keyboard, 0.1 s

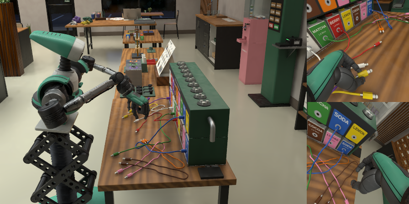R -68 612 1403, 1 100 -1, 99 -1 -14, 14, tips 15 27 124, 15 67 125, 6 43 74, -10 40 66, -22 39 60. L -157 811 1967, -24 88 -41, -85 1 53, 6, tips 17 -29 124, 16 -55 125, 7 -45 63, -10 -42 56, -22 -42 51. Base. Camera 875, -1 36 93, 100 2 0

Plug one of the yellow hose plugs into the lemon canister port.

L> d7 r19 s8 q5 j2 x6 thumb 0 -4 -2 index 1 3 -2
